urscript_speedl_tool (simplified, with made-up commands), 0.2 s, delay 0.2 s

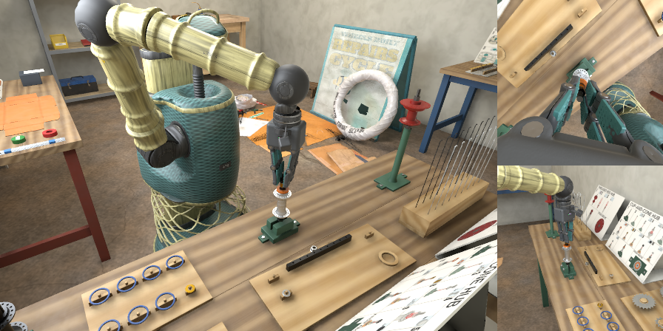R 90 430 655, 1 100 -1, -90 2 43, 14. Base. Camera 622, 0 52 85, 100 0 0

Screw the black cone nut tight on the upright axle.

speedl(in_tool([0.000, 0.000, 0.000, 0.02, 0.00, 0.86]), a=5)
rq_move(239)
set_base([0.000, 0.000, 0.00])
